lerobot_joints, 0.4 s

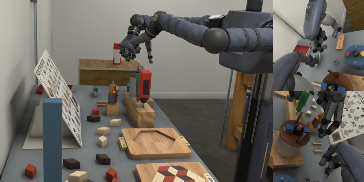R joints 72 73 -70 105 96 -61 -15, 514 -314 186, -4 -1 -100, 72 69 -4, 19, tips 17 23 106, 17 71 108, 6 44 74, -10 40 65, -21 39 59. L joints 86 1 -80 81 73 -65 19, 517 -182 225, 0 1 -100, -48 88 0, 96, tips 15 12 123, 24 -105 125, 7 -106 126, -10 -40 66, -21 -39 59. Torso joints 748. Base. Camera 1145 1195 509, -39 -88 -28, -92 39 7
{"right_j1.pos": 72.4, "right_j2.pos": 73.1, "right_j3.pos": -69.7, "right_j4.pos": 104.6, "right_j5.pos": 95.8, "right_j6.pos": -61.0, "right_j7.pos": -14.7, "right_grip.pos": 20, "right_thumb_x.pos": 16.8, "right_thumb_y.pos": 23.1, "right_thumb_z.pos": 106.3, "right_index_x.pos": 16.8, "right_index_y.pos": 70.5, "right_index_z.pos": 108.1, "right_middle_x.pos": 6.0, "right_middle_y.pos": 43.8, "right_middle_z.pos": 73.9, "right_ring_x.pos": -10.0, "right_ring_y.pos": 40.0, "right_ring_z.pos": 65.0, "right_little_x.pos": -21.4, "right_little_y.pos": 38.7, "right_little_z.pos": 59.1, "left_j1.pos": 86.4, "left_j2.pos": 1.1, "left_j3.pos": -79.6, "left_j4.pos": 80.5, "left_j5.pos": 72.9, "left_j6.pos": -64.6, "left_j7.pos": 19.1, "left_grip.pos": 100, "left_thumb_x.pos": 14.9, "left_thumb_y.pos": 12.4, "left_thumb_z.pos": 123.0, "left_index_x.pos": 24.1, "left_index_y.pos": -105.1, "left_index_z.pos": 124.5, "left_middle_x.pos": 6.8, "left_middle_y.pos": -106.5, "left_middle_z.pos": 125.7, "left_ring_x.pos": -9.7, "left_ring_y.pos": -40.5, "left_ring_z.pos": 66.3, "left_little_x.pos": -21.3, "left_little_y.pos": -39.4, "left_little_z.pos": 59.5, "t1.pos": 747.9, "forward.pos": 0.0, "left.pos": 0.0, "turn_left.pos": 0.0}

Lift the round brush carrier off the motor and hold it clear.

{"right_j1.pos": 79.6, "right_j2.pos": 77.0, "right_j3.pos": -68.2, "right_j4.pos": 110.0, "right_j5.pos": 101.7, "right_j6.pos": -66.3, "right_j7.pos": -16.1, "right_grip.pos": 20, "right_thumb_x.pos": 16.5, "right_thumb_y.pos": 23.2, "right_thumb_z.pos": 107.1, "right_index_x.pos": 16.9, "right_index_y.pos": 70.0, "right_index_z.pos": 108.0, "right_middle_x.pos": 6.0, "right_middle_y.pos": 43.8, "right_middle_z.pos": 74.0, "right_ring_x.pos": -10.1, "right_ring_y.pos": 40.0, "right_ring_z.pos": 65.7, "right_little_x.pos": -21.3, "right_little_y.pos": 38.9, "right_little_z.pos": 59.7, "left_j1.pos": 86.3, "left_j2.pos": 1.2, "left_j3.pos": -79.6, "left_j4.pos": 80.6, "left_j5.pos": 72.9, "left_j6.pos": -64.5, "left_j7.pos": 19.1, "left_grip.pos": 100, "left_thumb_x.pos": 15.1, "left_thumb_y.pos": 11.9, "left_thumb_z.pos": 123.3, "left_index_x.pos": 24.1, "left_index_y.pos": -106.0, "left_index_z.pos": 124.5, "left_middle_x.pos": 6.8, "left_middle_y.pos": -106.7, "left_middle_z.pos": 125.6, "left_ring_x.pos": -9.7, "left_ring_y.pos": -40.5, "left_ring_z.pos": 66.4, "left_little_x.pos": -21.2, "left_little_y.pos": -39.3, "left_little_z.pos": 59.5, "t1.pos": 748.2, "forward.pos": 0.0, "left.pos": 0.0, "turn_left.pos": 0.0}
